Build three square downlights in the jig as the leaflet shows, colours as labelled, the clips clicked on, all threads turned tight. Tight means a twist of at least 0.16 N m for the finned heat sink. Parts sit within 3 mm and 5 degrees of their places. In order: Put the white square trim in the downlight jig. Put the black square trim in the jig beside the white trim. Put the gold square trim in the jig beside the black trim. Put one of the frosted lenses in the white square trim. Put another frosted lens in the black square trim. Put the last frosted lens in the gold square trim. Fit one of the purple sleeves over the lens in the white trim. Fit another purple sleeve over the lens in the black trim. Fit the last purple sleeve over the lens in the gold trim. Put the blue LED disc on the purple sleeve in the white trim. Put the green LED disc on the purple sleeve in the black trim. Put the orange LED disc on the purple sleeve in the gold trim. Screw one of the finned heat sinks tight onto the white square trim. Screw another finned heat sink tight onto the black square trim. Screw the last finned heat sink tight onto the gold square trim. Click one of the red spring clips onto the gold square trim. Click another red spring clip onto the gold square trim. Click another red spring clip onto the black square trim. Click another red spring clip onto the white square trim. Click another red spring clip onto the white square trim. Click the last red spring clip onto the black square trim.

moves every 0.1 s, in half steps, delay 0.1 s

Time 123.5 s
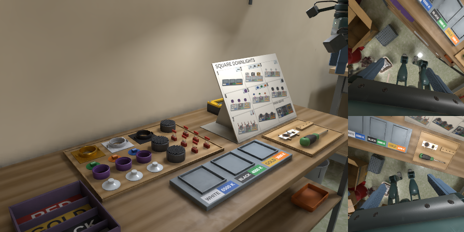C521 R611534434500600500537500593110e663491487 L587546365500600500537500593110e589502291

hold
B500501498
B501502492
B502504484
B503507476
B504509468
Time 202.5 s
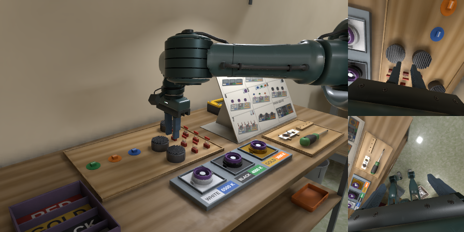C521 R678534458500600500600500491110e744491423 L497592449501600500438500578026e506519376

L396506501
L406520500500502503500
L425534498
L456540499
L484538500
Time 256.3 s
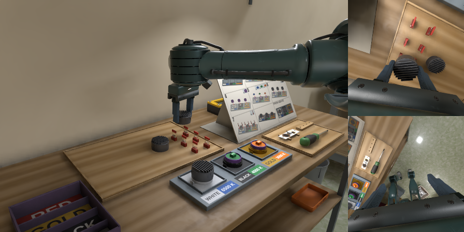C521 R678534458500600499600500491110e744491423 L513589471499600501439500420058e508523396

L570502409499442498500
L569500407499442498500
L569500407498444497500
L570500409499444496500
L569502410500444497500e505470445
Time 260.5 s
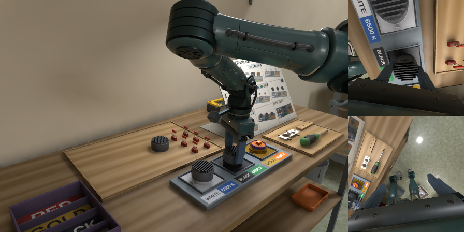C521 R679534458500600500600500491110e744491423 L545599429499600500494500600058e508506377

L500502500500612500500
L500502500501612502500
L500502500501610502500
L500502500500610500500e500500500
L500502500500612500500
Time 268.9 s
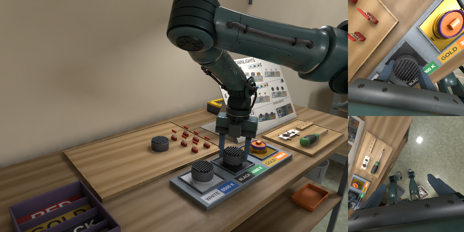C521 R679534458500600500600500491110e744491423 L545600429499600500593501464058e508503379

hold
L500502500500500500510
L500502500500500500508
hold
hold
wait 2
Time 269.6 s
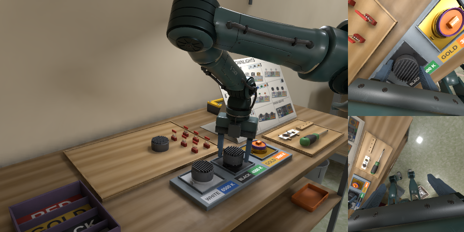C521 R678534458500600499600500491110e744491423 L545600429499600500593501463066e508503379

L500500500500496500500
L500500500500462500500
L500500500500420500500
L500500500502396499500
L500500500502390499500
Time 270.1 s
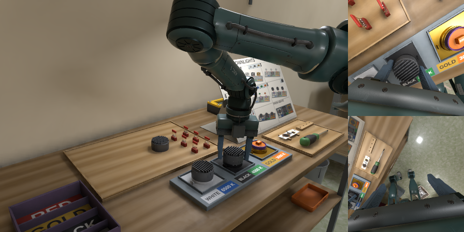C521 R678534458500600499600500491110e744491423 L545600429499600500599501512066e508503379

L500500500500390500500e498510494
L501500502499390498500
L500500500500392500500
L499500498500392500500
L500500500502390499500
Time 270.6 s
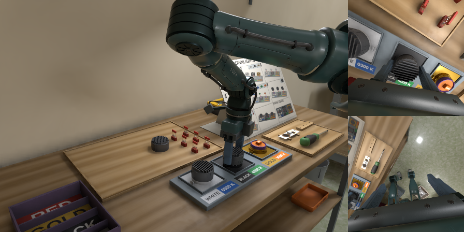C521 R679534458500600499600500491110e744491423 L545600429499600500541501591066e508505378

L500500500502390499500
L500500500500390500500
L500500500500390500500
L500500500500390500500e497510492
L500500500502390499500
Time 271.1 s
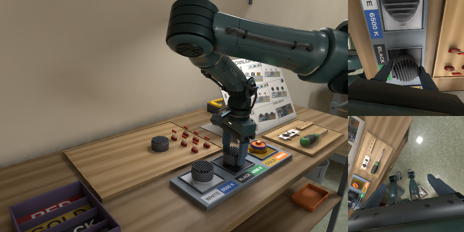C521 R679534458500600499600500491110e744491423 L545600429499600500443499582066e507506377

L500500500502392499500
L500500500499392498500
L500500500499390498500
L500500500500390500500
L500500500500390500500
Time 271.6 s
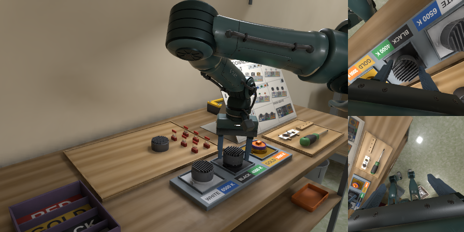C521 R678534458500600499600500491110e744491423 L545600429499600500400499494066e507507377

L500500500500390500500
L500500500500390500500
L500500500500392500500
L500500500500390500500e499510496
L500500500500392500500
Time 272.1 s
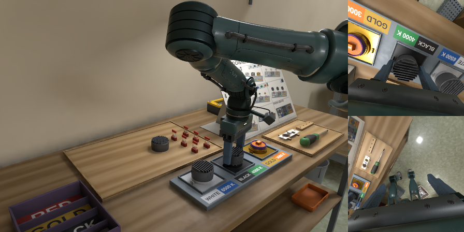C521 R679534458500600499600500491110e744491423 L545600429499600500454499411066e507508376

L500500500502428499500
L500500500500472500500
hold
L500500500500500500487
hold
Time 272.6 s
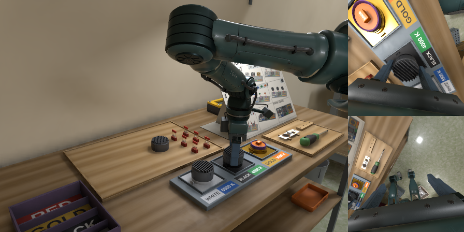C521 R679534458500600499600500491110e744491423 L545600429499600500485500401060e507508376

L500500500
hold
L500500500500504500500
L500502500500536500493
L500502500500578500504
L500502500500602500500
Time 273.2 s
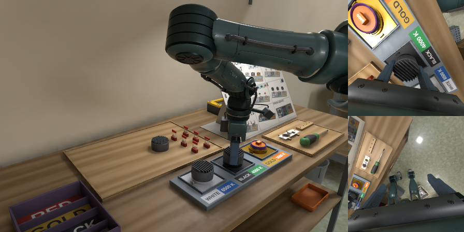C521 R679534458500600500600500491110e744491423 L545600429499600500467500406058e507508376

L500502500500608500500
L500502500500608500500
L500502500501608502500
L500502500501608502500e500504500
L500502500498608501500
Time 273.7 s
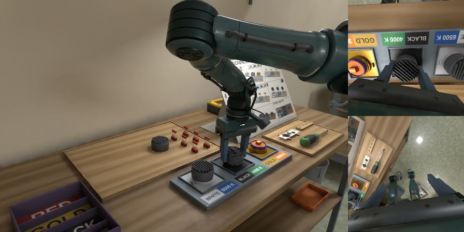C521 R679534458500600500600500491110e744491423 L545600429500600500405500468058e507506377

L500502500498608501500
L500502500501608502500
L499502498501608502500
L500502500501608502500
L498502501500608503500
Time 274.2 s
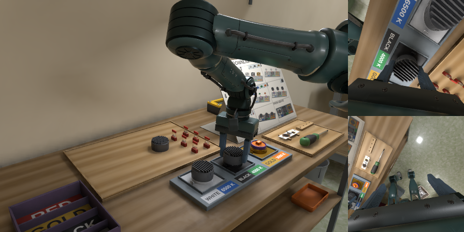C521 R679534458500600499600500491110e744491423 L545600429500600500429500571058e508506377

L498504501501608502500
L498504501501608502500e499502498
L498504501501608502500
L498504501501608502500
L498504501501608502500
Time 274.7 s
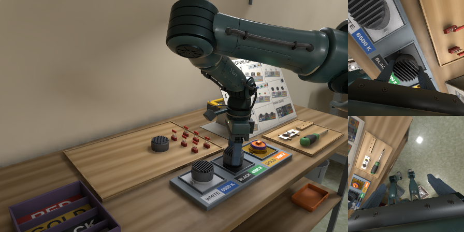C521 R679534458500600500600500491110e744491423 L545600429499600499523501597058e508505378

L500502500500608500500
L500504500500608500500
L500504500500606500500
L500504500500606500500
L500504500500596500500e499502498
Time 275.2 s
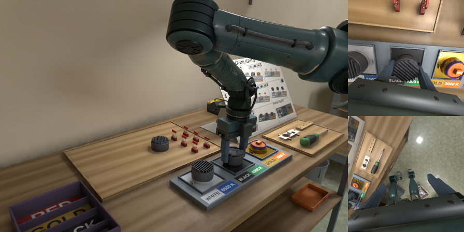C521 R679534458500600500600500491110e744491423 L545600429499600500594501533058e508504379

L500504500500582500500
L500504500500564500500
L500504500500548500500
L500504500500536500500
L500504500500528500500
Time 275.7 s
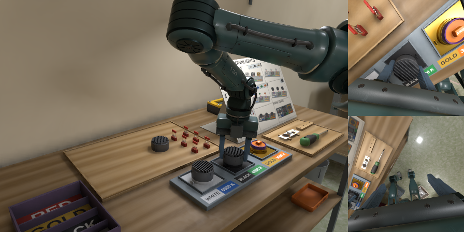C521 R679534458500600500600500491110e744491423 L545600429499600500596501472058e508504379

L500504500500516500500
hold
L500504500500504500500
hold
L500504500500504500510
L500502500500502500509
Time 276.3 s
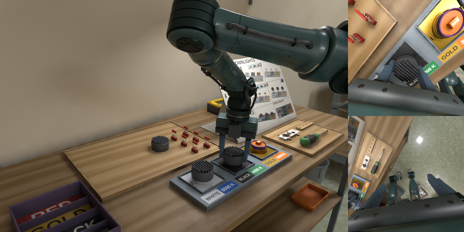C521 R679534458500600500600500491110e744491423 L545601429499600500593501464058e508504379

L500498500
hold
hold
hold
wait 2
L500486500
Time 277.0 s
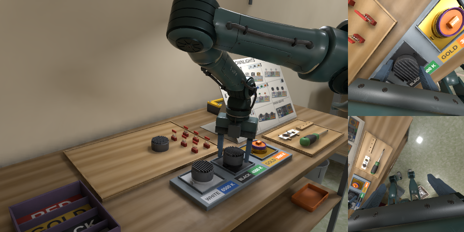C521 R678534458500600499600500491110e744491423 L545600429499600500593501463067e508503379

L498472501
L494454502
L488446507500494500505
L470458516500456500500
L449476525500416500500
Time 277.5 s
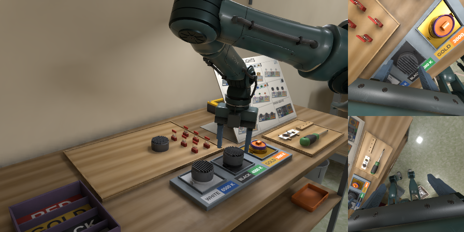C521 R679534458500600500600500491110e744491423 L543590430499600500595501468072e510498374

L438488531500398500500
L434496532500394500500e497508500
L435500531500394500500e496514508
L436500532500394500500e495514509
L436500532500394500500
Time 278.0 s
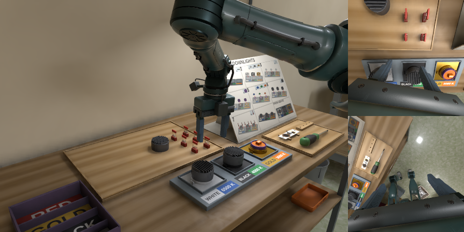C521 R678534458500600500600500491110e744491423 L528588437500600500586501551072e510498373

L436500532500394500500
L436502532500394500500
L436500532500394500500
L436500532500396500500
L436502532501396502500
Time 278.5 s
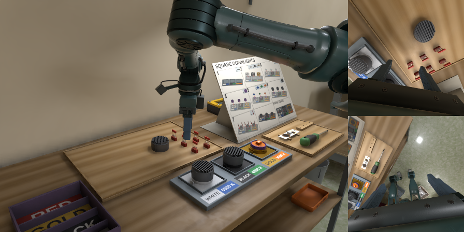C521 R678534458500600500600500491110e744491423 L510588446501600499503501600072e508503378

L436508532501394502500
L438514531500394500500
L447524527500394500500
L458532521501398502500
L473532514501412502500
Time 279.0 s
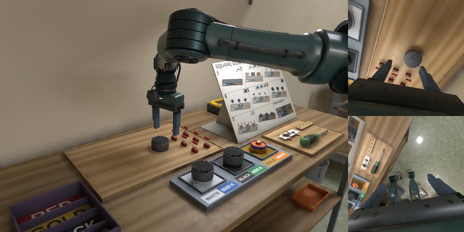C521 R678534458500600500600500491110e744491423 L493592455501600500412501548072e507512387

L488524507501432502500
L497514502501462502500
hold
hold
L500500500500500500500
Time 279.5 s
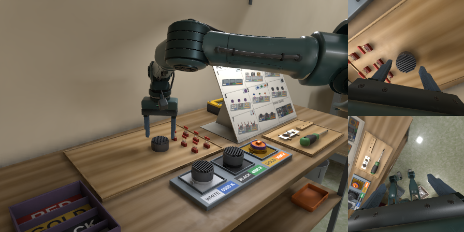C521 R679534458500600500600500491110e744491423 L490596456500600501400500509072e507514388

hold
hold
L500506500
L500516500498502501500
L500526500
L500530500500500500494
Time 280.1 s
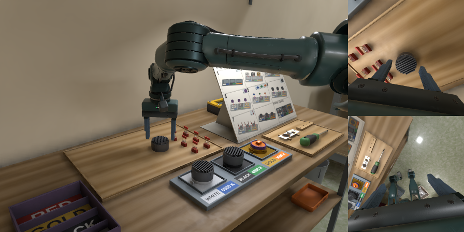C521 R678534458500600499600500491110e744491423 L490599457500600500400500509072e507516389

L500530500
L500526500
L500514500
L500504500
hold
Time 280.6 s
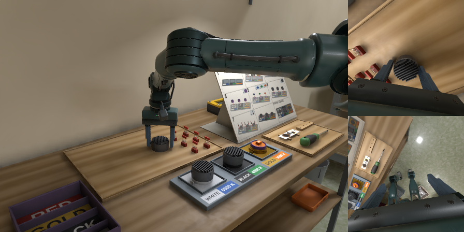C521 R679534458500600500600500491110e744491423 L490605457500600500400500509066e507518390

L500500500500500500487
hold
hold
hold
hold
L500500500500500500493
L500500500500500500504
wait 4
L501478502
L506456501500496500500
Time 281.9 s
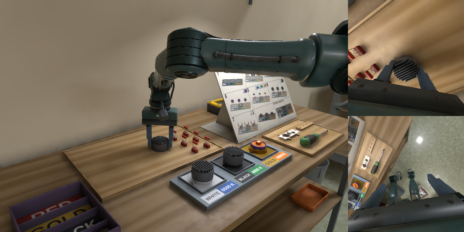C521 R678534458500600499600500491110e744491423 L490604456500600500400500509058e507518390

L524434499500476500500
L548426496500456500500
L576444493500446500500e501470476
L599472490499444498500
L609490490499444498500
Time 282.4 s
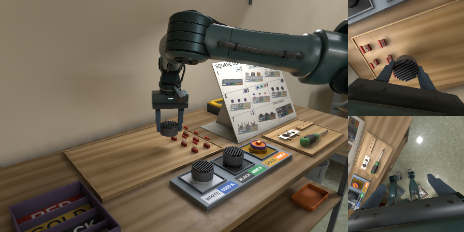C521 R679534458500600499600500491110e744491423 L503589456499600500403499476058e507509384

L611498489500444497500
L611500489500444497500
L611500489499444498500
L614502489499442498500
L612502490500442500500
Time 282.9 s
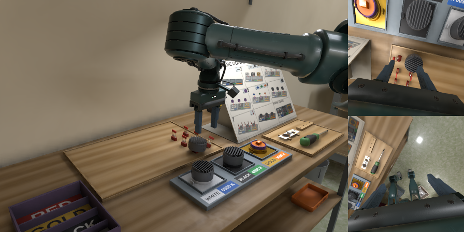C521 R679534458500600499600500491110e744491423 L530588453500600500424500435059e507510386

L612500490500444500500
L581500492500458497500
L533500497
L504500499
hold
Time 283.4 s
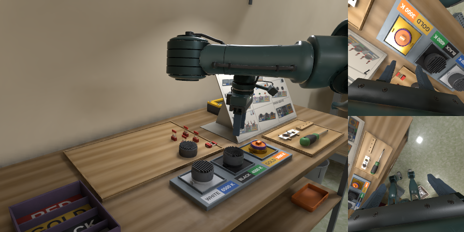C521 R678534458500600499600500491110e744491423 L553588451500600500455500411052e507521393

L498498501500502500520
L489488499500520500500
L475478497500540500500
L449480497500550500500
L425486496500552500500
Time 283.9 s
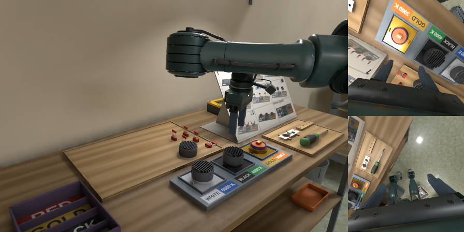C521 R679534458500600499600500491110e744491423 L549585451500600500438500421072e507515389

L408492494501552502500
L404498495501552502500
L405506493500552500500
L408514494500552500500
L419532495500552503500
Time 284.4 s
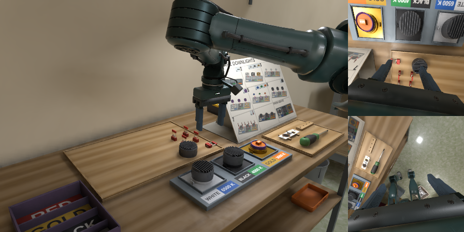C521 R679534458500600499600500491110e744491423 L525585449501600500409501459072e508503380

L438548496500552503500
L465548497500546500500
L484538500500536500500
L497522500500520500500
hold
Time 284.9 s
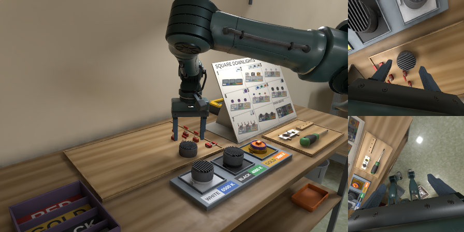C521 R678534458500600500600500491110e744491423 L513595448500600500400500496072e508505382

hold
hold
L499508498501500502500
L499520498
L500528500
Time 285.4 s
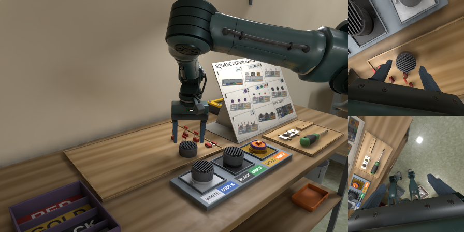C521 R679534458500600500600500491110e744491423 L513598448500600500400500499072e507506383

L500532500500500500493
L500530500
L500524500
L502514499
hold
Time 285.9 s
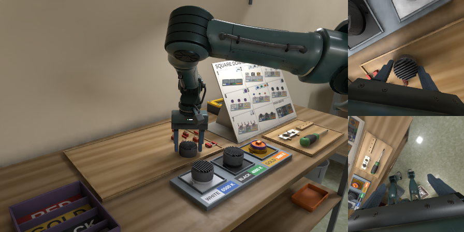C521 R678534458500600500600500491110e744491423 L513604448500600500400500499065e507509385

L500500500
L498500501500500500488
hold
hold
hold
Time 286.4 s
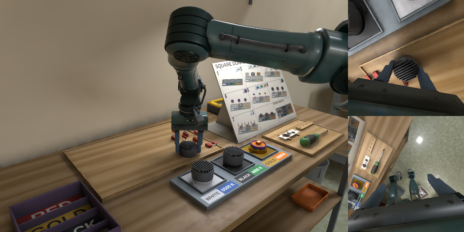C521 R678534458500600499600500491110e744491423 L513605448500600500400500499058e507509385

hold
L500500500500500500493
L500500500500500500504
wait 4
L500484500
L500468500
L500452500
L502444499
L500450500e502488480
